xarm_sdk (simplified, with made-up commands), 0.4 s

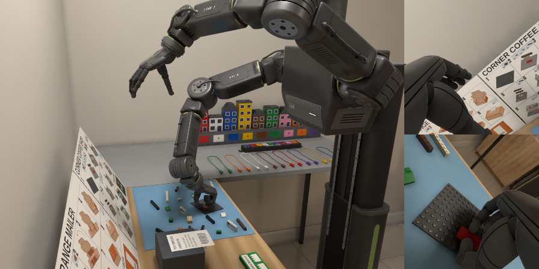R 373 -169 809, 0 0 -100, -96 -27 0, 5, tips 16 26 91, 15 50 92, 5 37 54, -8 35 48, -18 35 44. L 569 -21 1251, 0 0 -100, -100 0 0, 81, tips 13 10 103, 18 -89 104, 3 -90 105, -11 -90 102, -24 -88 86. Base. Camera 697 897 1412, -27 -92 -29, -96 27 1
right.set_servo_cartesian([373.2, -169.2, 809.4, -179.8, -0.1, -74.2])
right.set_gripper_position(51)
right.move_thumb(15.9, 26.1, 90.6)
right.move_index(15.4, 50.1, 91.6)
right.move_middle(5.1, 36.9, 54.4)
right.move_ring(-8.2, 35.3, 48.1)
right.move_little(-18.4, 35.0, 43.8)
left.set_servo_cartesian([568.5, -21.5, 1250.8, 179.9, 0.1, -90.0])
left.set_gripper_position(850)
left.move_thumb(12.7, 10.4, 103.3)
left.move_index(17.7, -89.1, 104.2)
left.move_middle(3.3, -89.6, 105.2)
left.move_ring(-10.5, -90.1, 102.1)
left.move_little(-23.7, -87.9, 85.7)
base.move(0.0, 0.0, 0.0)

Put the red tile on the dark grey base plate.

right.set_servo_cartesian([372.5, -170.2, 808.0, -179.3, -7.5, -71.7])
right.set_gripper_position(0)
right.move_thumb(16.3, 31.2, 88.5)
right.move_index(16.3, 46.2, 89.8)
right.move_middle(5.1, 36.9, 54.8)
right.move_ring(-8.3, 35.0, 48.3)
right.move_little(-18.2, 35.0, 43.7)
left.set_servo_cartesian([568.5, -21.9, 1250.9, 179.9, 0.1, -90.0])
base.move(-0.1, 0.1, 0.0)
